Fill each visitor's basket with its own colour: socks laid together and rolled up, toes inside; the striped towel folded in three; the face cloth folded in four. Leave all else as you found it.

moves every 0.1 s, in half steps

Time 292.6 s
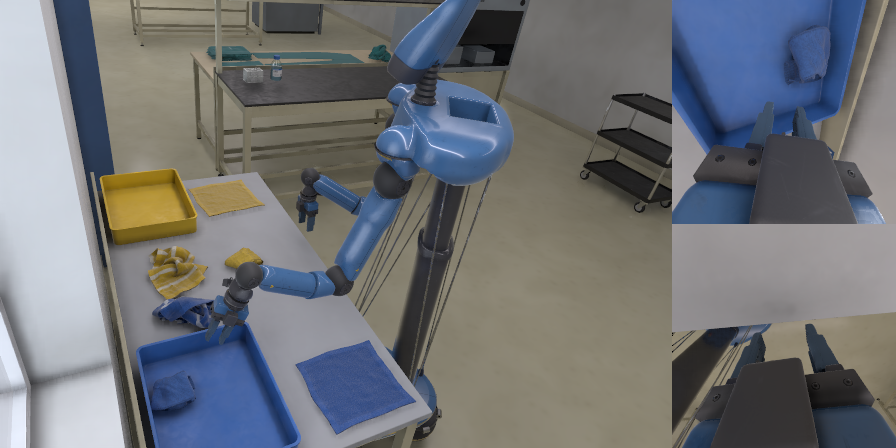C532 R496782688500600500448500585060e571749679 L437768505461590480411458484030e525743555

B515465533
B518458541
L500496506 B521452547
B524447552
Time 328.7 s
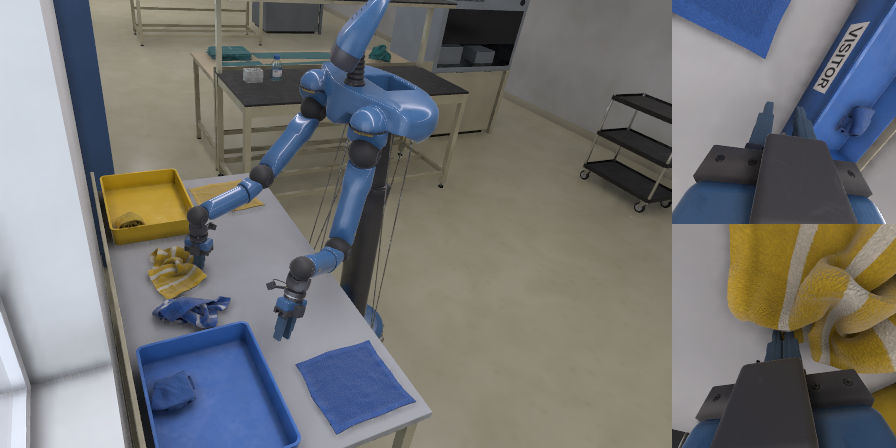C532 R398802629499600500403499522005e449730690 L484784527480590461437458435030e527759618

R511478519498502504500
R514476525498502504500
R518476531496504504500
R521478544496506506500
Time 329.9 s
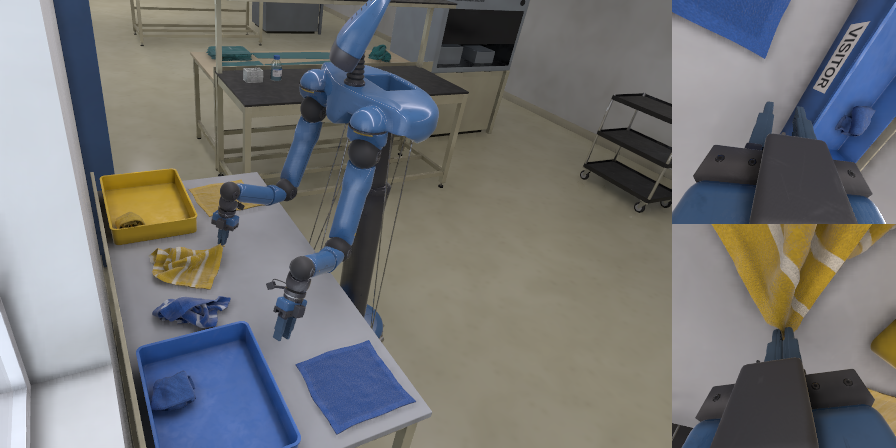C532 R415792660486599491406490532005e473760722 L484784527480590461437458435030e527759618

R532500554496504504500
R527500544498502504500
R520500532498502504500
R511502517
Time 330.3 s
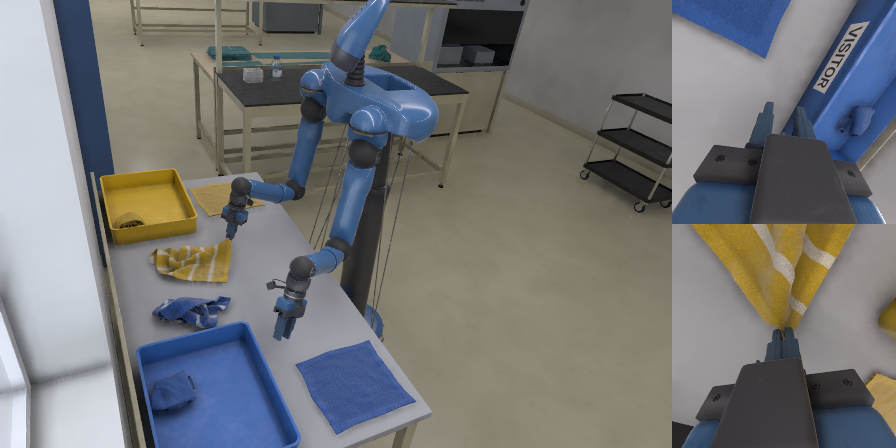C532 R421792670483598488407488535005e481764732 L484783527480590461437458435030e527759618

hold
hold
hold
R500498500
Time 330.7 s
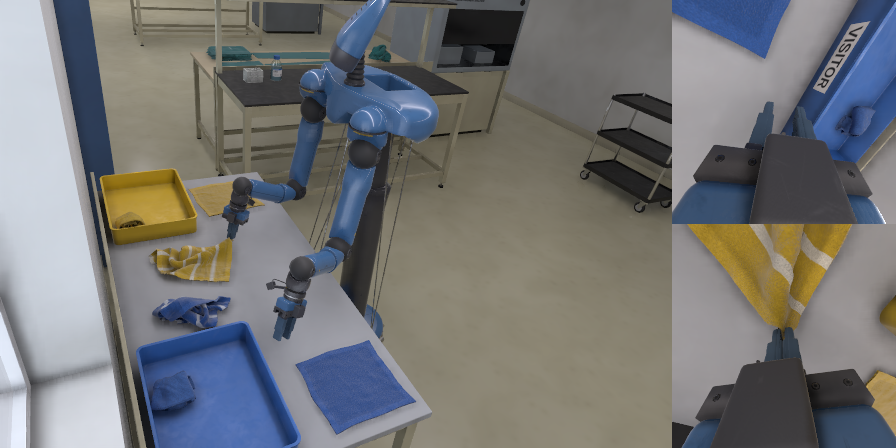C532 R421793670483598488407488535005e482764732 L484784527480590461437458435030e527759618

hold
L500498504
L493498520502504500500
L485496539504508498500
L476496560506512496500
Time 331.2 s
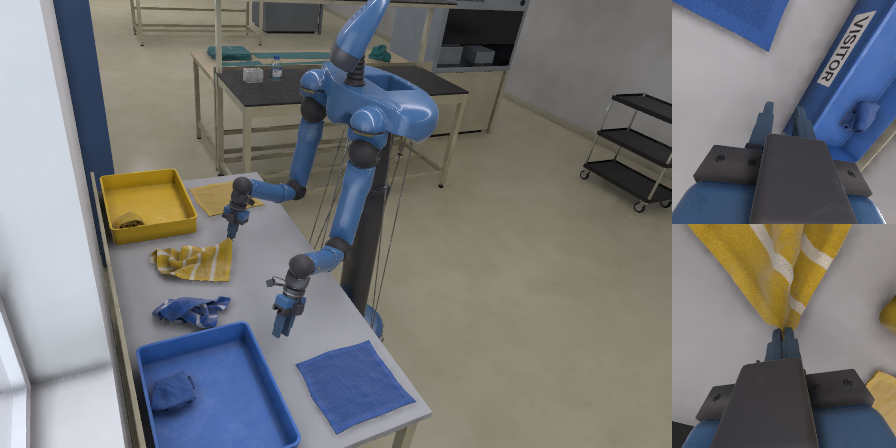C532 R421792670483598488407488535005e482764732 L483783530479590462436458436030e528760620

L466494578508514497500
L464496586510514497500
L462496585510516497500
L460498583510516497500
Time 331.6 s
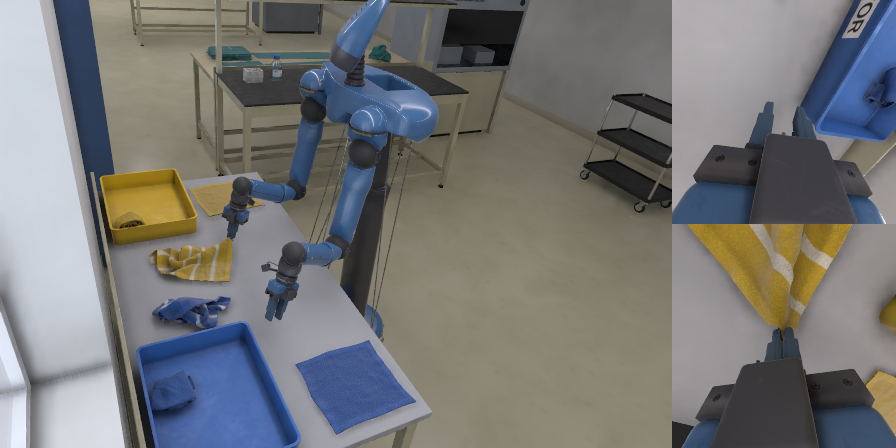C532 R421792670483598488407488535005e482764732 L475782549478593471427465441030e527762627

L458500581510516497500
L456502581510516497500
L456500579510516497500
L454500579508518495500
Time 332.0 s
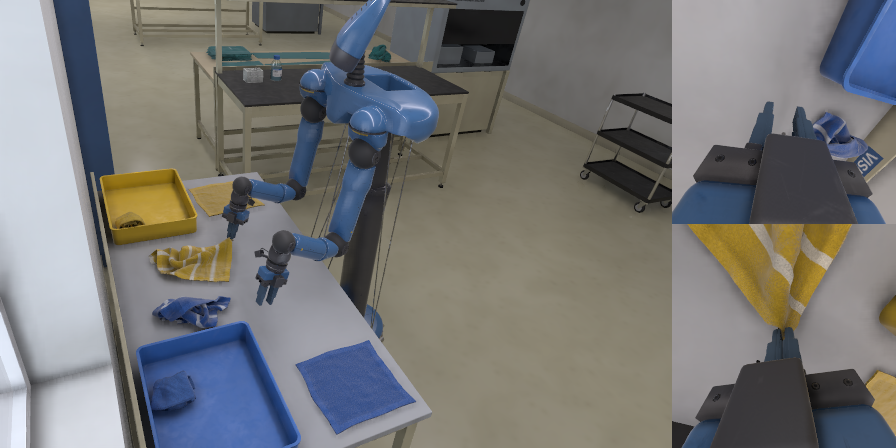C532 R421792670483598488407488535005e482764732 L465782567478596480420471448030e526762631

L450500577506518494500
L446502578507518492500
L444504578507520490500
L442506576505520490500
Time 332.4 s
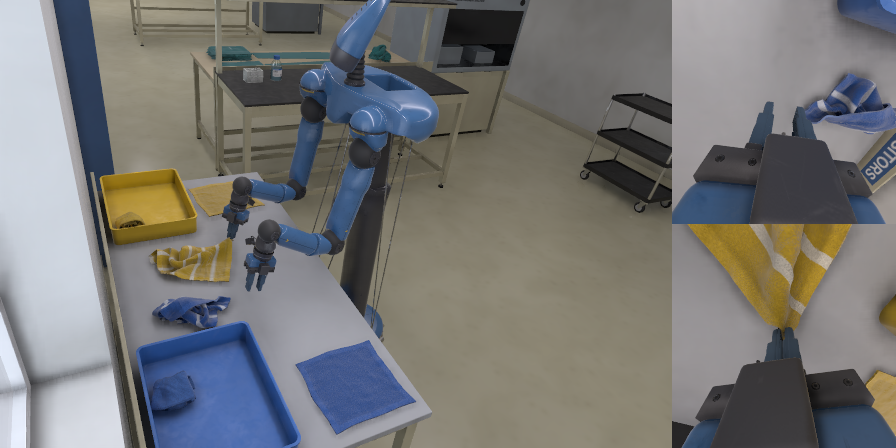C532 R421792670483598488407488535005e482764732 L455783582481597487412477458030e521762634

L440508576505520490500
L440510574505520490500
L443512568505520490500
L447514562505520490500
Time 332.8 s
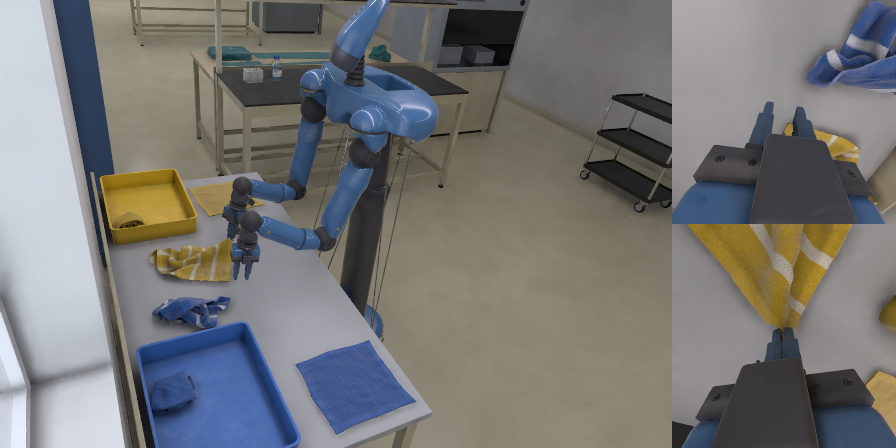C532 R421792670483598488407488535005e482764732 L441785600488599493405487473030e513760636

L452514557505520492500
L456514547505516492500
L459518539505512490500
L461524533505510490500
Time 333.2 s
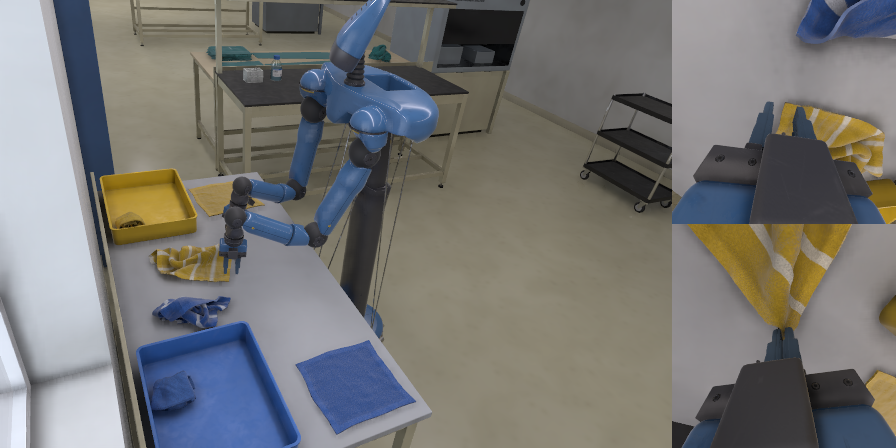C532 R421792670483598488407488535005e482764732 L430789611495600497401494484030e505757637

L466528530505508492500
L474524520504506494500
L483518513502504496500
L492510505
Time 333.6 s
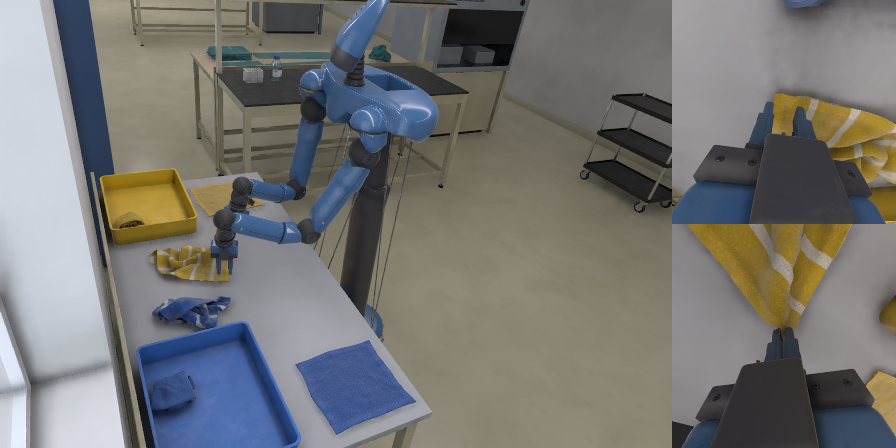C532 R421793670483598488407488535005e482764732 L424794615500600500401500489030e499754637

hold
hold
hold
hold
L500508500
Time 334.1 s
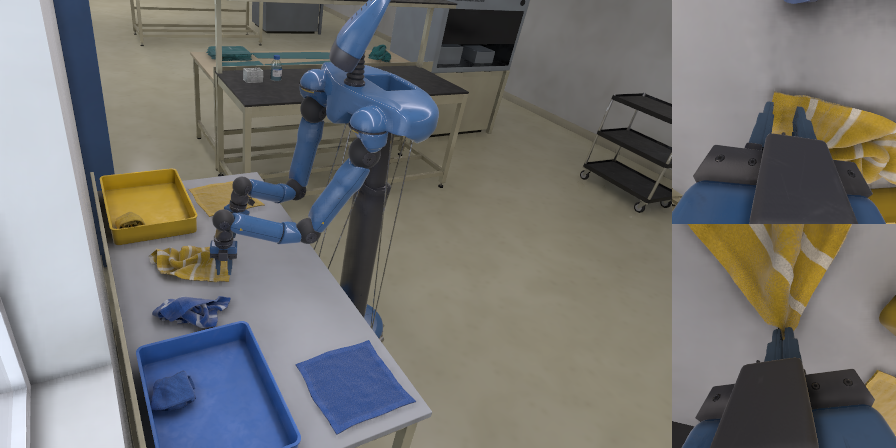C532 R421792670483598488407488535005e482764732 L424795615500600500401500489030e499754637

L500518498
L502524498
L500520498
L500512498
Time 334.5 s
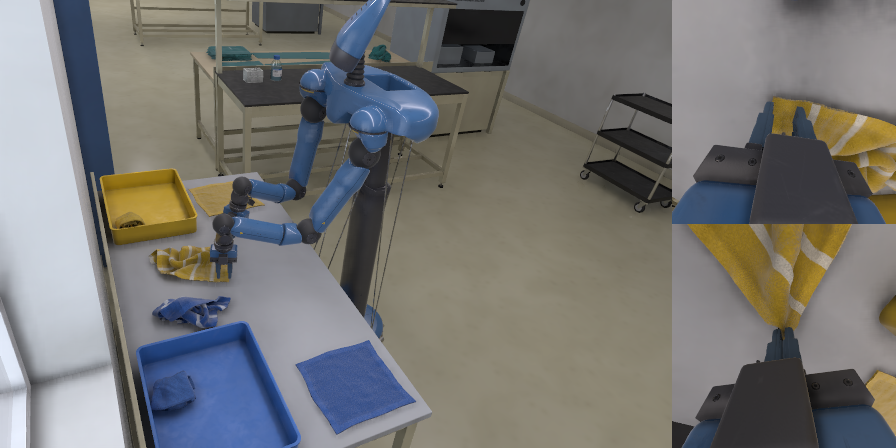C532 R421792670483598488407488535005e482764732 L424799615500600500401500489030e500754637

hold
hold
hold
L500508500
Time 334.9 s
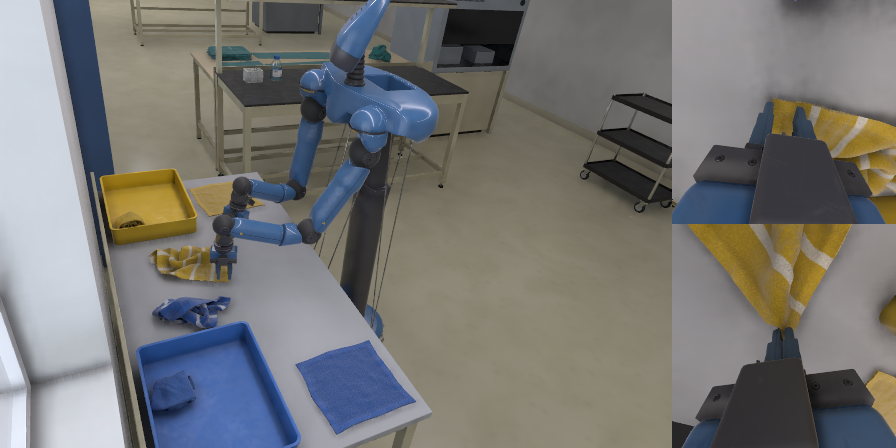C532 R421792670483598488407488535005e482764732 L424800615500600500401500489030e500754637

L500516500
L500516500
L500510500
hold
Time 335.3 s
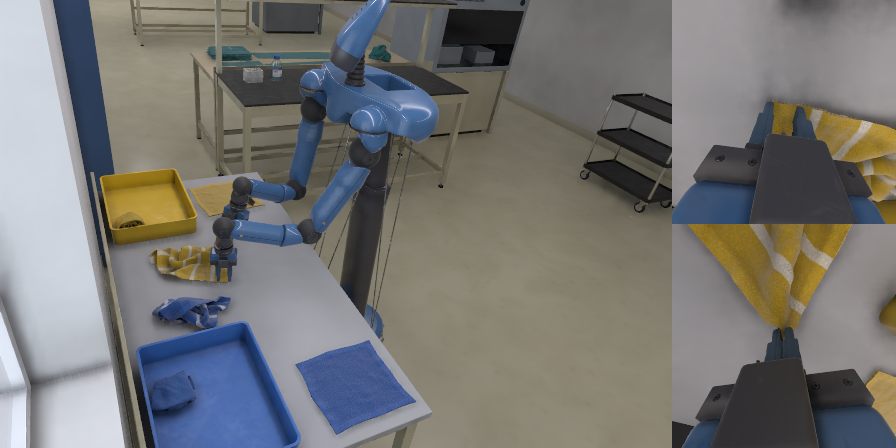C532 R421792670483598488407488535005e482764732 L424802615500600500401500489030e500755637

L502506500500500500494
L500504500
hold
hold
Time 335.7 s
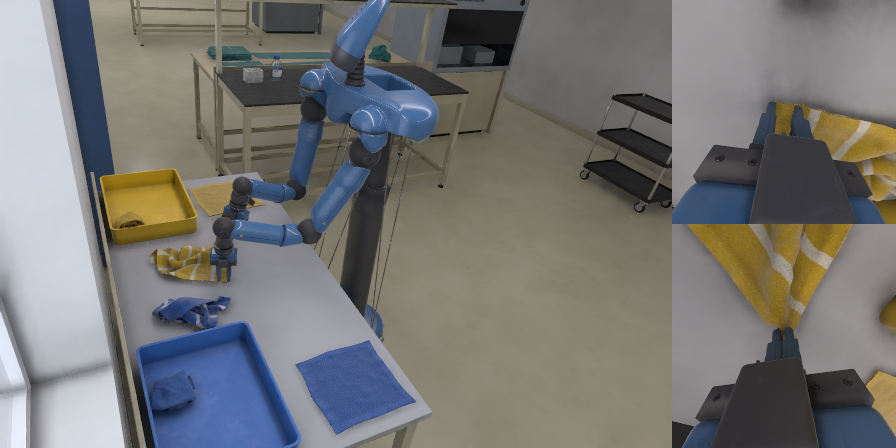C532 R421792670483598488407488535005e482764732 L424802615500600500401500489024e500755637

L500504500500500500495
hold
L498504500500500498495
hold
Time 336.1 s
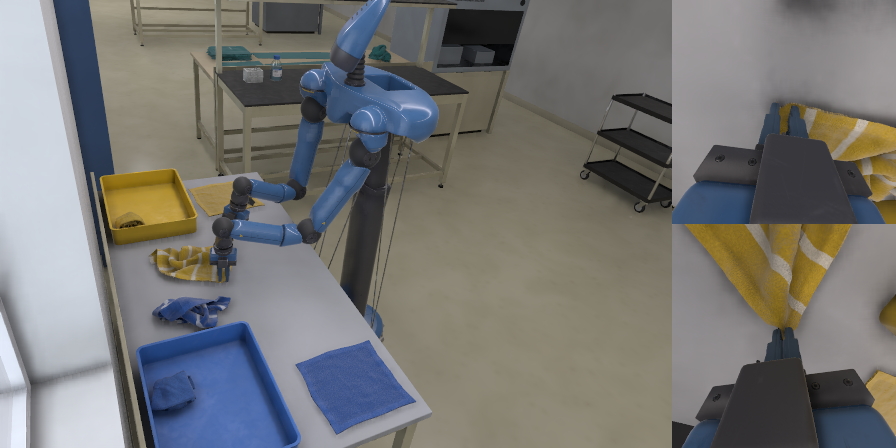C532 R421792670483598488407488535005e482764732 L424802615500600500401500489015e500754637

L496504500500500500495
hold
L498504500500500500497
L496504500
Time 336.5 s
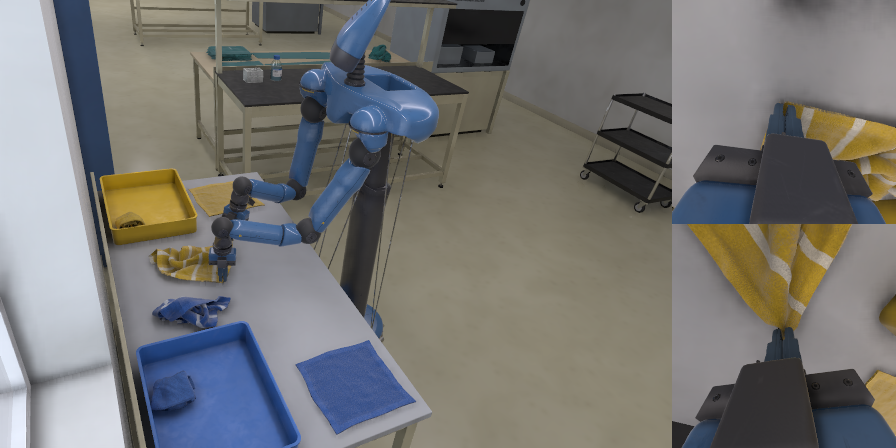C532 R421792670483598488407488535005e482764732 L423802615500600500401500489005e499754637

L496504500500500500495
hold
L498506500
hold
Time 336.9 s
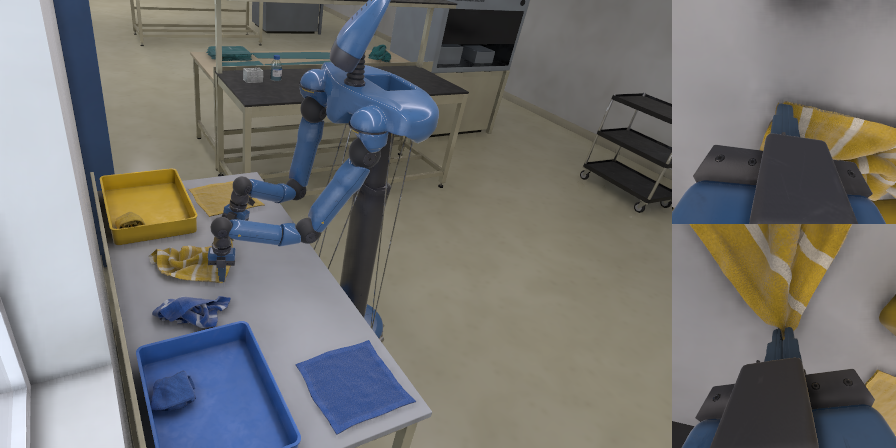C532 R421792670483598488407488535005e482764732 L422802615500600500401500489000e499754637

L498504500
hold
L498506500
hold
hold
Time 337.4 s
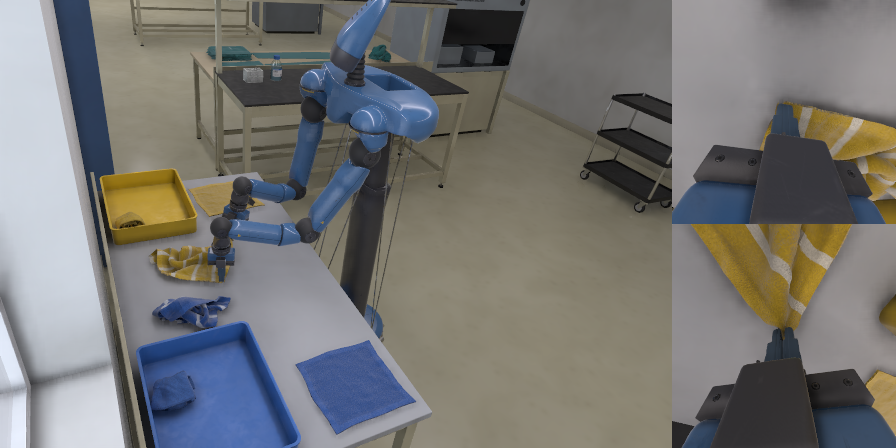C532 R421792670483598488407488535005e482764732 L422802615500600500401500489000e498754637

L500500500500500500510
L500496500500500500508
L500492500
L500488502500500500522
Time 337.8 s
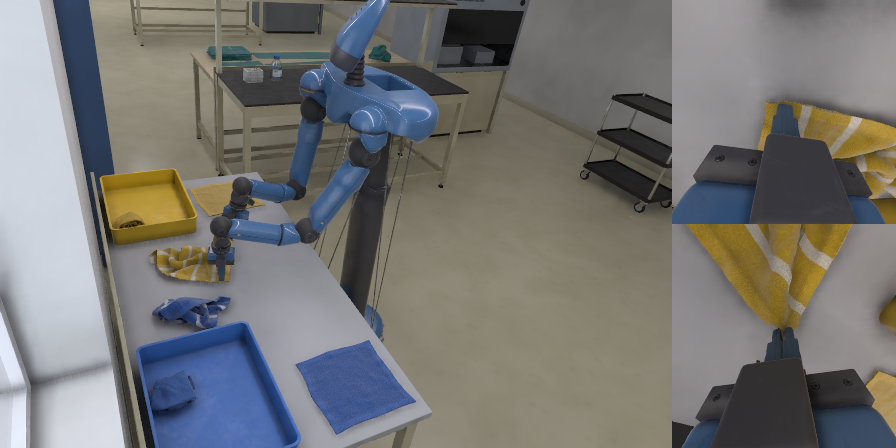C532 R421793670483598488407488535005e482764732 L422802615500600500401500489000e498754637

L502488502
L502492502500500500533
L504496502
L504496502500500500540
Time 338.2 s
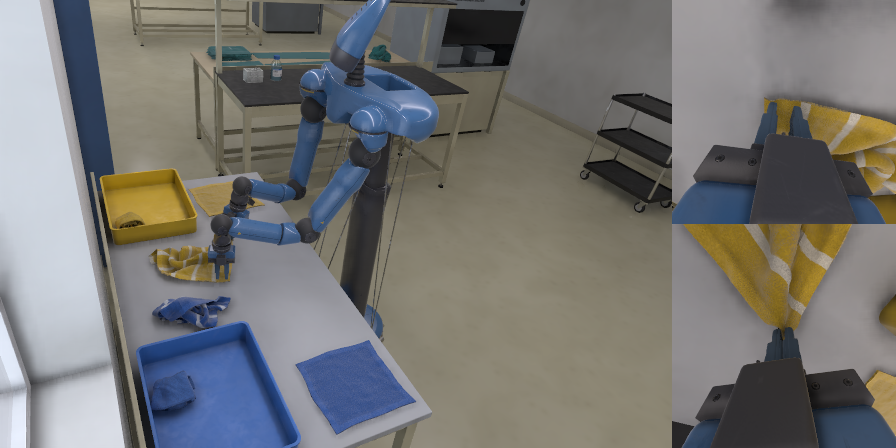C532 R421792670483598488407488535005e482764732 L422800615500600500401500489028e498754637

L504498502500500500527
hold
hold
L502500500
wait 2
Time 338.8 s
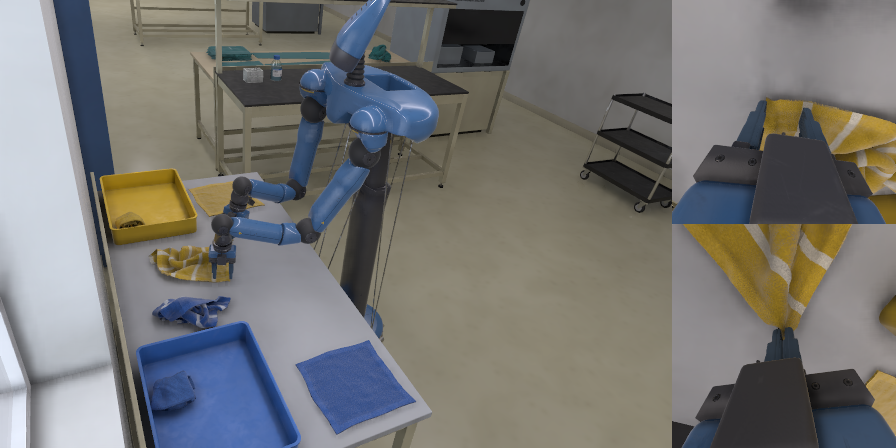C532 R421792670483598488407488535005e482764732 L423800615500600500401500489048e499754637

L502508502
L502516502
L502516502
L500510500
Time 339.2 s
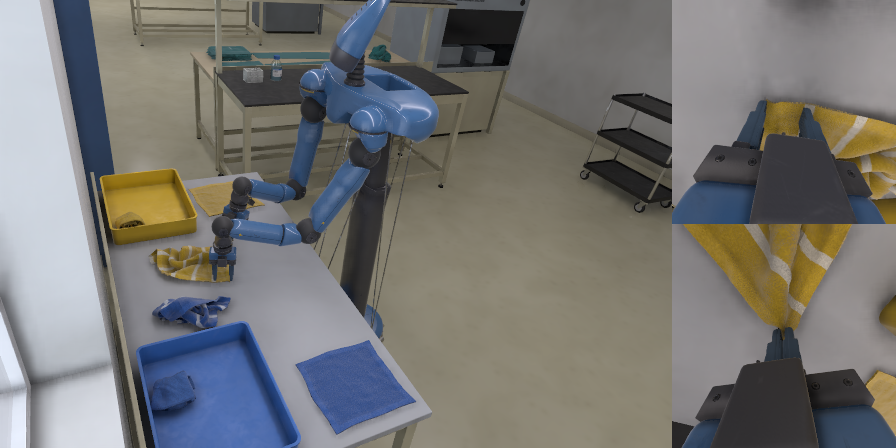C532 R421792670483598488407488535005e482764732 L423802616500600500401500489048e500754637

hold
L500504500
L500504500500500498492
hold
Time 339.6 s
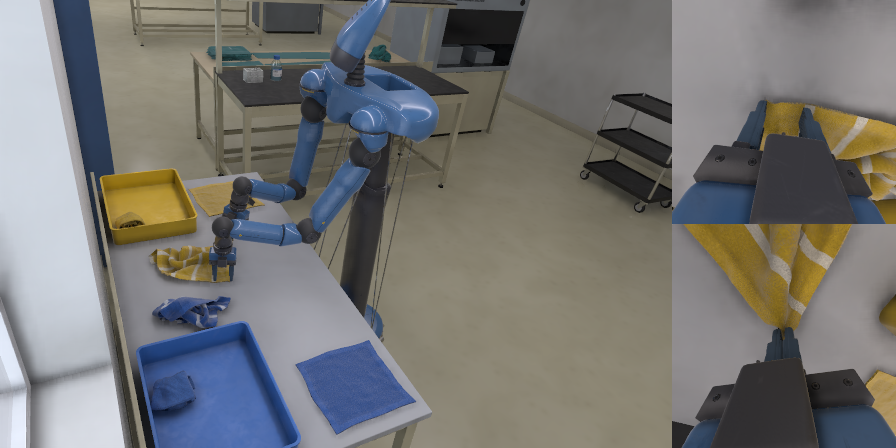C532 R421792670483598488407488535005e482764732 L423802616500600500401500489048e499754637

L500504500500500500492
hold
hold
L500504500500500500493
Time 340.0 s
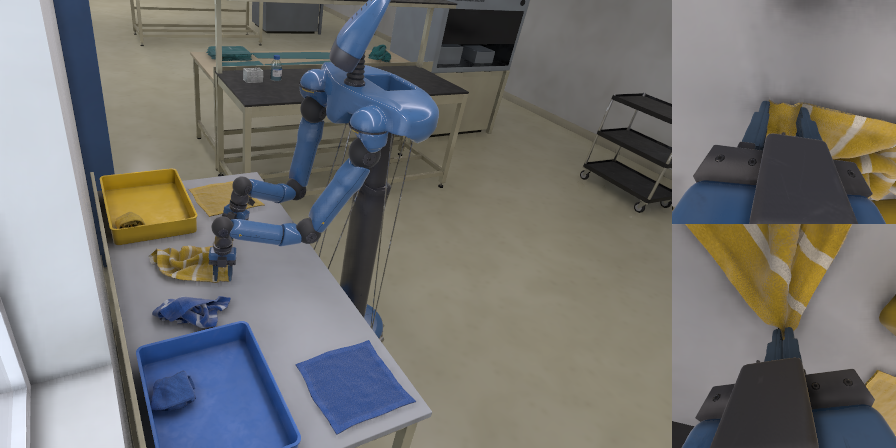C532 R421792670483598488407488535005e482764732 L423802616500600500401500489040e499754637

hold
hold
hold
L500504500502500498493
hold
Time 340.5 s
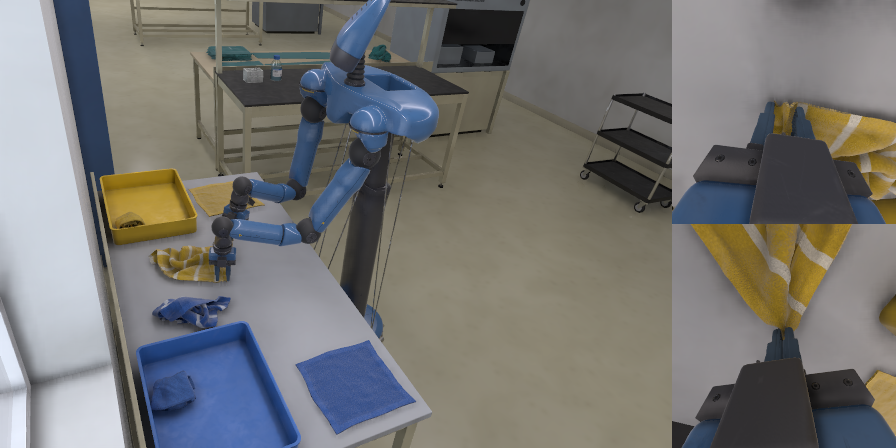C532 R421792670483598488407488535005e482764732 L423802616500600500401500489027e499754637

L500504500
hold
L500504500500500500493
hold
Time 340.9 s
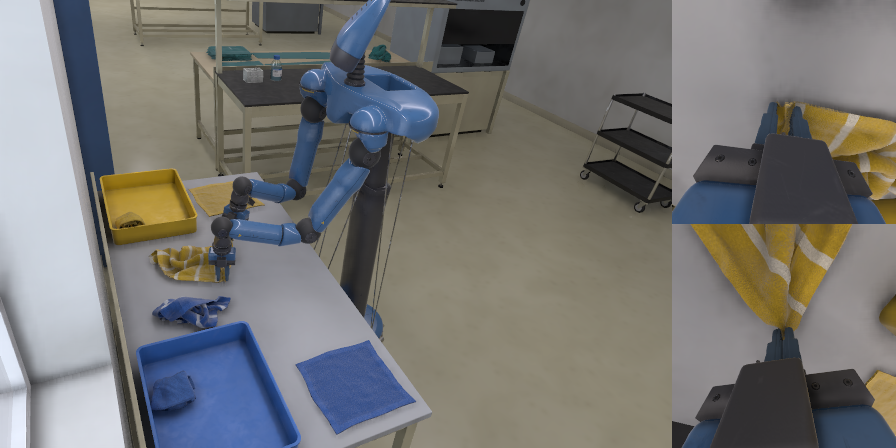C532 R421792670483598488407488535005e482764732 L423802616500600500401500489020e499754637

L500504500
hold
L500504500500500500493
hold
L500504500
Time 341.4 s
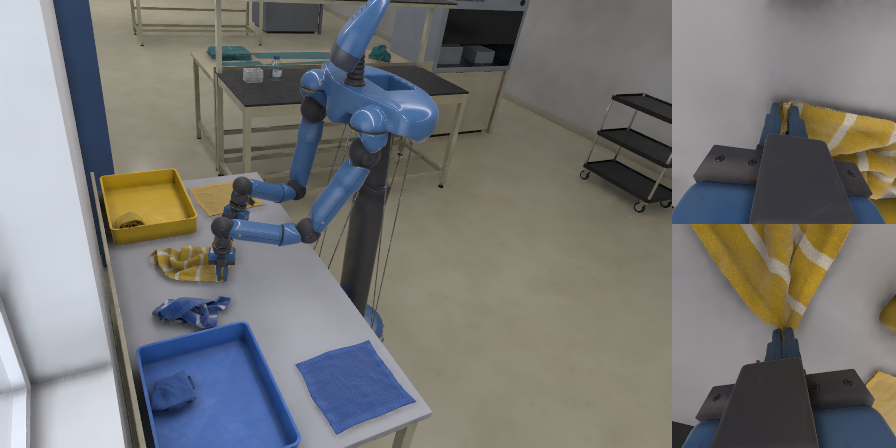C532 R421792670483598488407488535005e482764732 L422802616499600500401499489013e499754637

L500504500500500498495
hold
L500504500
L500504500500500500495
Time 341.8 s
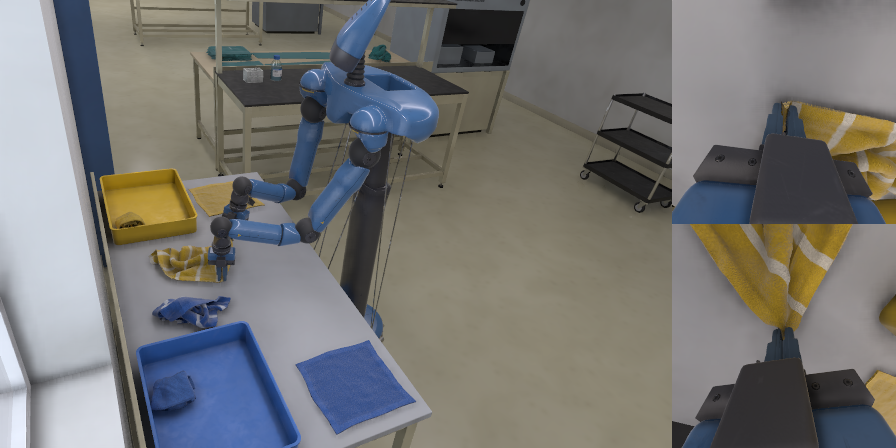C532 R421792670483598488407488535005e482764732 L422802615500600500401500489009e498754637

L500504500500500500495
L500504500
hold
L498504500
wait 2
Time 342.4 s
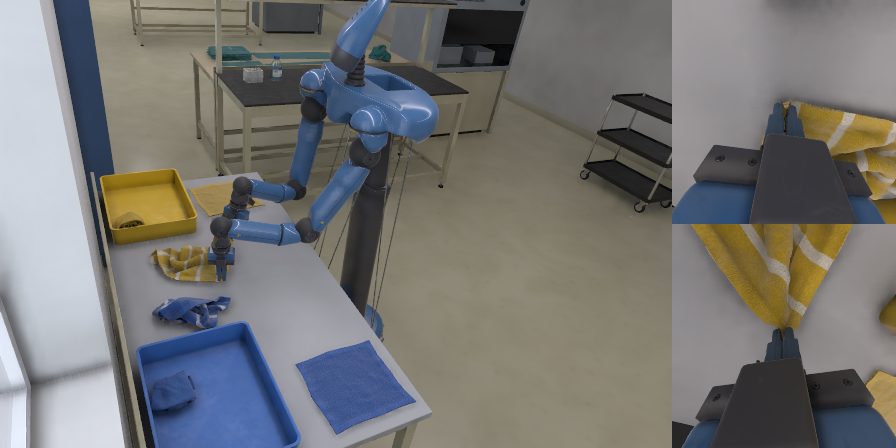C532 R421792670483598488407488535005e482764732 L422802615500600500401500489007e498754637

hold
R496500500502494500500 L502496498500498502500
R492498499504486502500 L502488498500498506500
R488494499508480505500 L502478496497496510500
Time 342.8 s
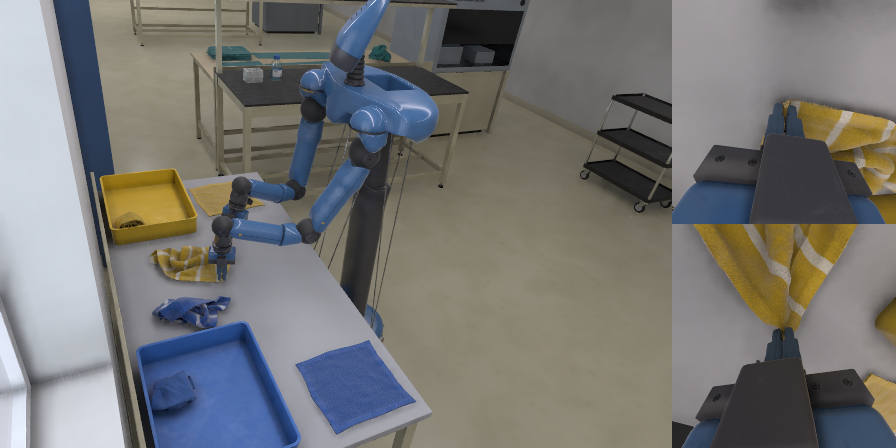C532 R420792670482598489405486528005e481764732 L422801615497600500401497489007e499754637

R486490499510474505500 L502470494497494512500
R484486499510472507500 L502464494499492512500
R480482499510472507500 L502462496499492512500
R480478499510472507500 L500460496497494512500
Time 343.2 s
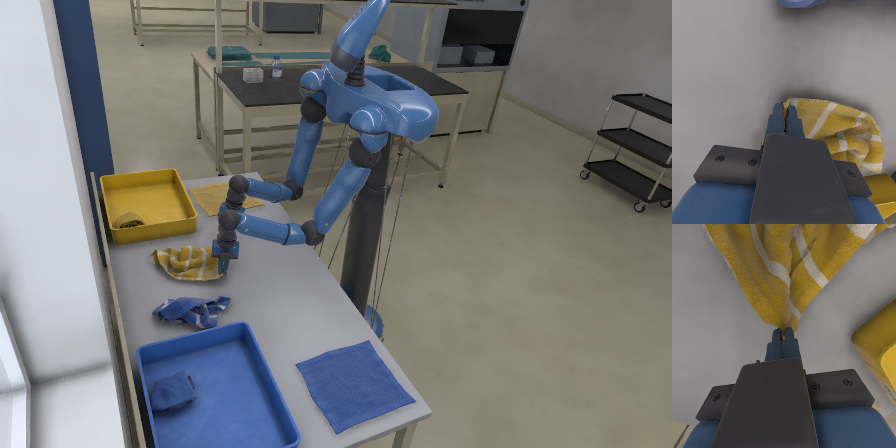C532 R416789670480598492402480506005e479763729 L423793614488599498402487483007e503756638

R478476498510472505500 L500460496497494512500
R476472496510472507500 L500458498497494512500
R476472496510472507500 L498458498497494512500
R474468496505474510500 L496456498497492514500
